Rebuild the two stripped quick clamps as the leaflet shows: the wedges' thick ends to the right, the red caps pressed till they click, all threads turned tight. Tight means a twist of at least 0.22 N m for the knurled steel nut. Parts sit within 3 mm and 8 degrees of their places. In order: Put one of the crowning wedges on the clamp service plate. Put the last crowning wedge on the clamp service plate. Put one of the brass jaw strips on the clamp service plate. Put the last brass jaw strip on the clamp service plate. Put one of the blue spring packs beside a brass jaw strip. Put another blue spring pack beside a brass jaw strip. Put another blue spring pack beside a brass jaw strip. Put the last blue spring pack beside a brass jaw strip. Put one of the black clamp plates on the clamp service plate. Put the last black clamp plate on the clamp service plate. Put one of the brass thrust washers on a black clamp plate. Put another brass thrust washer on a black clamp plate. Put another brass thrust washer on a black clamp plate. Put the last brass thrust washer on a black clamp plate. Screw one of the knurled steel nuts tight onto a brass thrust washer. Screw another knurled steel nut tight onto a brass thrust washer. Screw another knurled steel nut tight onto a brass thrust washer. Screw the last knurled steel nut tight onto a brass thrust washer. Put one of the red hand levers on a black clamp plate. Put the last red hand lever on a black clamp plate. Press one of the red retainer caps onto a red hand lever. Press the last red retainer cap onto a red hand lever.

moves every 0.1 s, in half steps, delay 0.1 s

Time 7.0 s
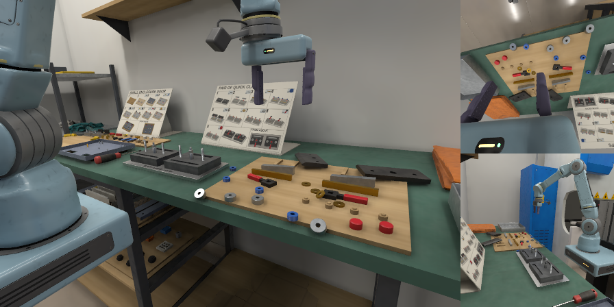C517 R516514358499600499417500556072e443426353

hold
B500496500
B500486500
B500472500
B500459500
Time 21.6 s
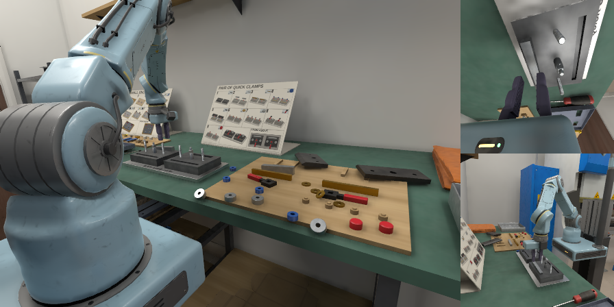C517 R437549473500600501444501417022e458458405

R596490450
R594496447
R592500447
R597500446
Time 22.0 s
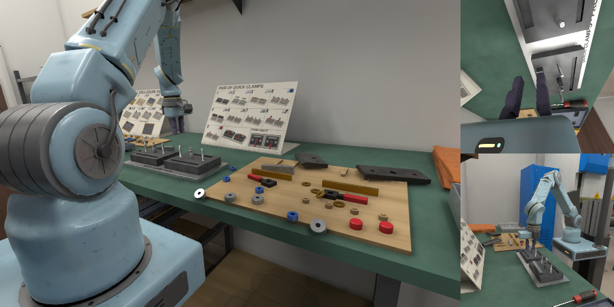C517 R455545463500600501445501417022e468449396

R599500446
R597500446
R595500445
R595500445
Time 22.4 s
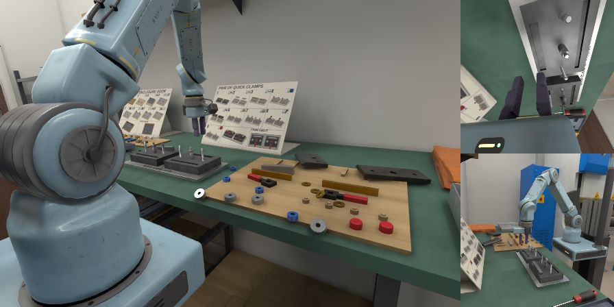C517 R476545451500600501445501417022e479444386

R596500448
R597500446498500500500
R597500446
R597500446
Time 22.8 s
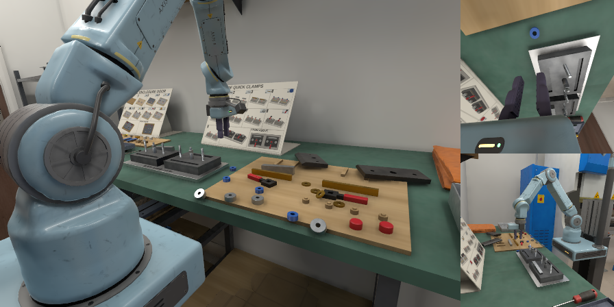C517 R497545439500600500445500417022e488442377

R597500446
R595502445500498500500
R594506447
R592518451
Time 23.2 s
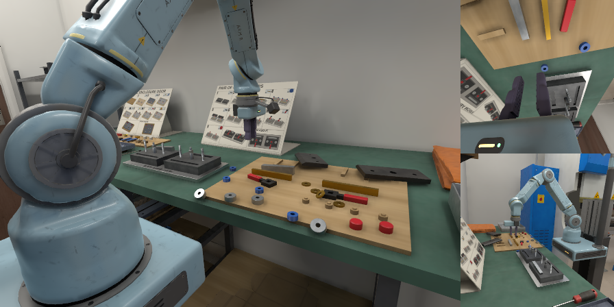C517 R517545427500600500445500416022e497442368

R572544462
R549568472
R522566488
R507548495
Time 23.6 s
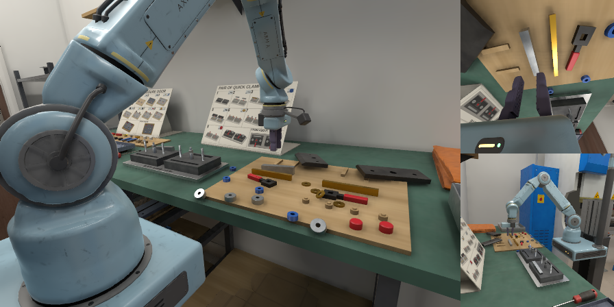C517 R533554418499600500445500416022e507447365

R500524500
hold
R500500500
hold
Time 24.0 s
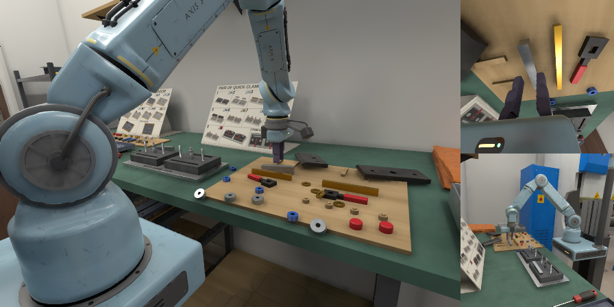C517 R534561418500600500445500416022e510450367

hold
R498506502
R496514501498502498500
R496520501
R498520502
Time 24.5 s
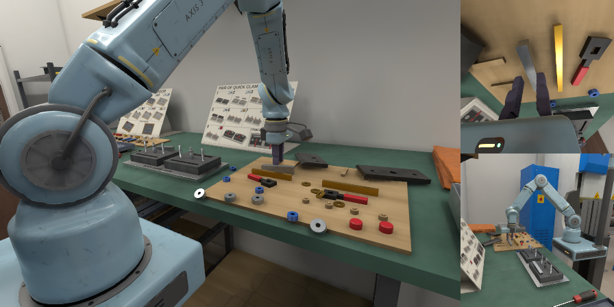C517 R533563418501600499445500417022e510451368

R500520500
R500518500
R500510500
R502502502
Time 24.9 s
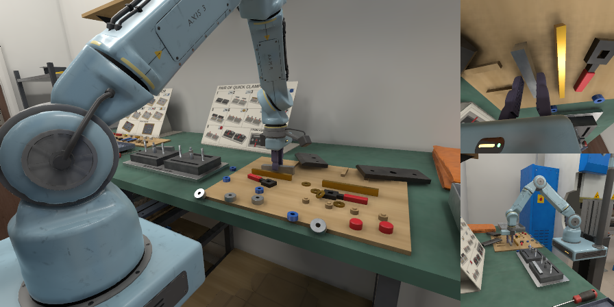C517 R533567418500600499445500417022e511453370

R502500502
R500500502500500500486
R500500500
hold
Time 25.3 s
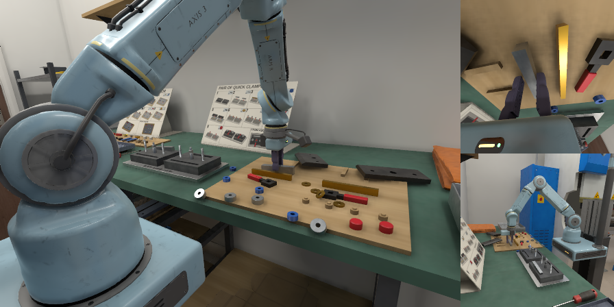C517 R533567418501600499445500417020e511453371

hold
hold
hold
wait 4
R500484500
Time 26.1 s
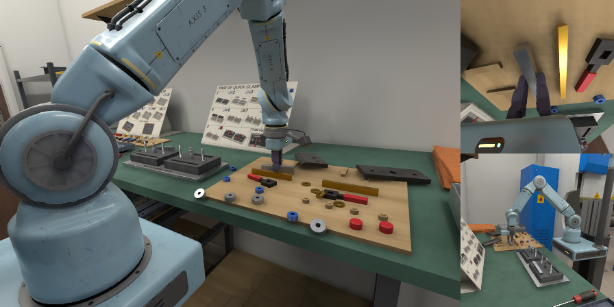C517 R533567418501600499445500417014e511453371

R500464500
R498436502
R491416505
R471414515
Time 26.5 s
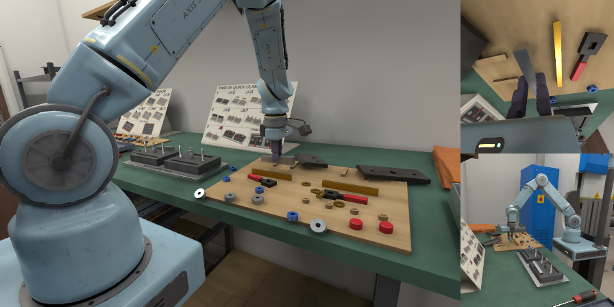C517 R533557419501600499445500417014e508449368

R449428526
R426452538
R413476544
R409492545
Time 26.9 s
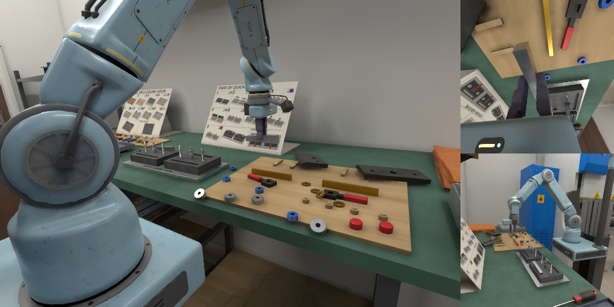C517 R521544425501600499445500417014e499441366

R407498545
R409500545
R407500547
R409498547
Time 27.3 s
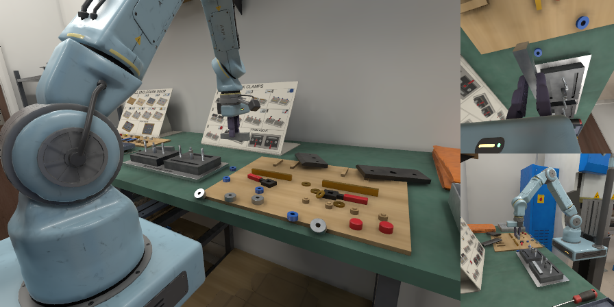C517 R501544435501600499445500417014e490440373

R409498547
R407498547
R411504544
R436526532502500500500
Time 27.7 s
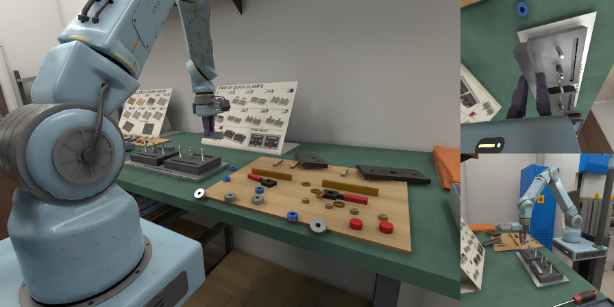C517 R481543445501600499445500417014e481441381

R460550520
R485554507
R496540501
R500520500
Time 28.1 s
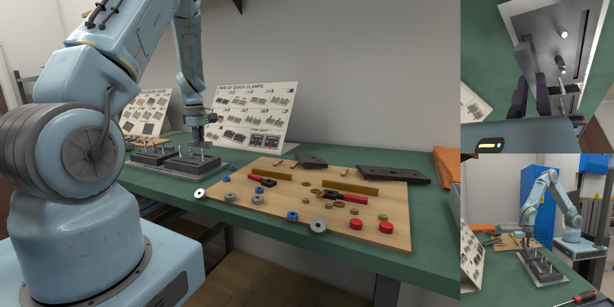C517 R473553449501600500445500417014e478446389

hold
hold
hold
R500504498504500499500
R500512498511502498500
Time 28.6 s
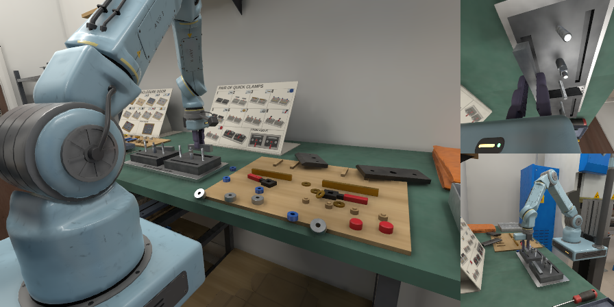C517 R473555449501600500445500417014e478447390

R500514498513502496500
R500514500511500498500
R498510500506500499500
R500508498
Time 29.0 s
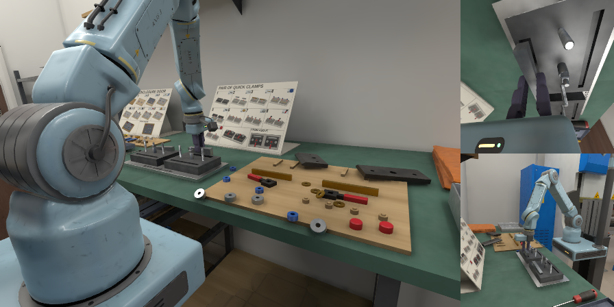C517 R473558449503600508444508417014e477447390

R501504496
R503504494
R503502494
R501502494
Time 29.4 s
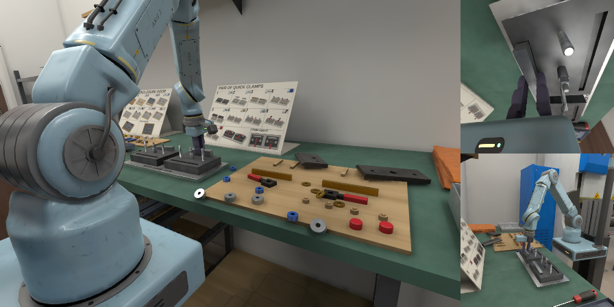C517 R473559448503600509444509418014e476447390

R501502496496500501500
R500504498489502502500
R502506500487502504500
R500506502487500502500e516520513
